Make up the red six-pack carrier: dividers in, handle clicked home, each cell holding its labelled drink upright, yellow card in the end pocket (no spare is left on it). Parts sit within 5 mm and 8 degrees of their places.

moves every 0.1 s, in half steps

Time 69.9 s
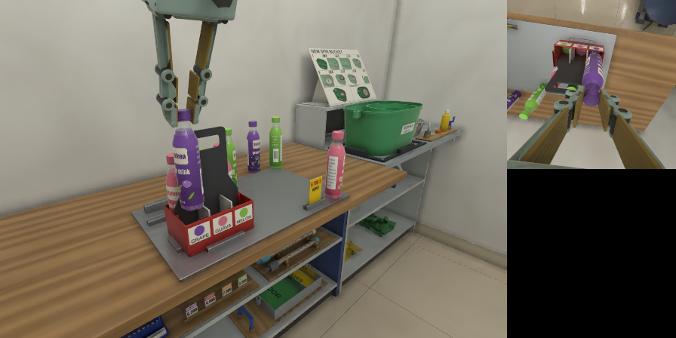C521 R471516373476592530421500438029e439374263

R490530506
R490544506
R496548501500498500500
R500558500
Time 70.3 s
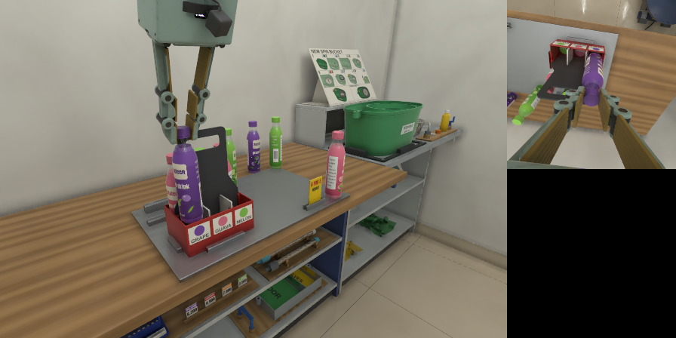C521 R470524374476592530422500438029e441375267

R501566498
R501566498
R501556498
R500542500
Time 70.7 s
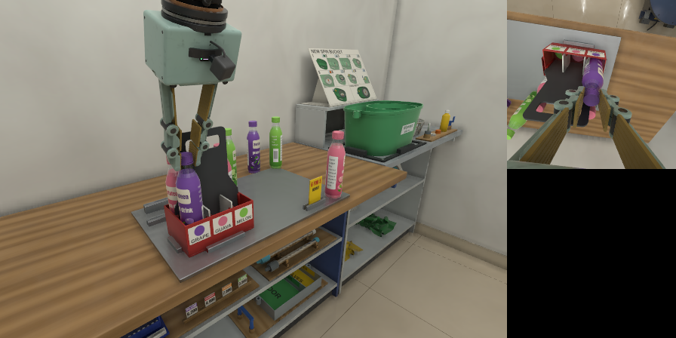C521 R470538374476592530422500438029e446378275

R501526498
R501510498
R500504500500500500512
hold
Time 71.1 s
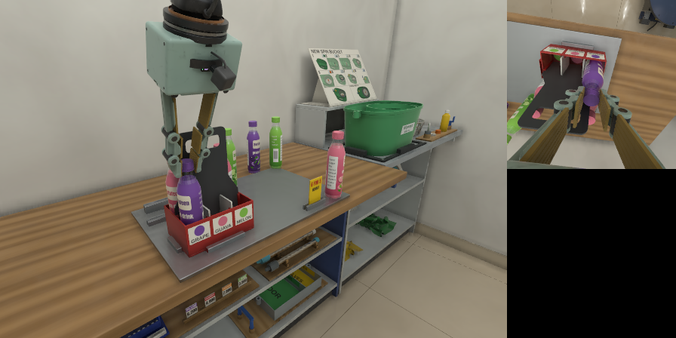C521 R470541374476592530422500438030e447379277

hold
hold
hold
hold
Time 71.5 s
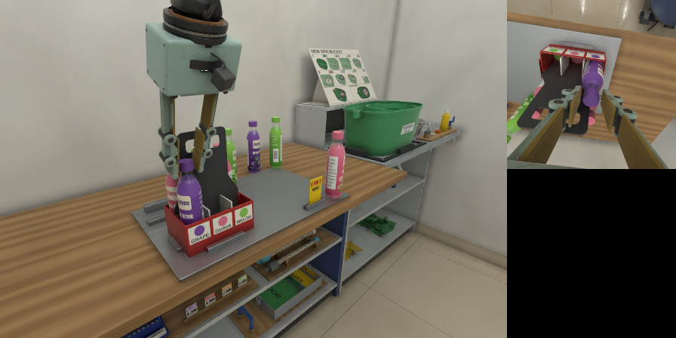C521 R470541374476592530422500438042e447379278

hold
R500476500
R502454499500500500515
R510436494500502500500
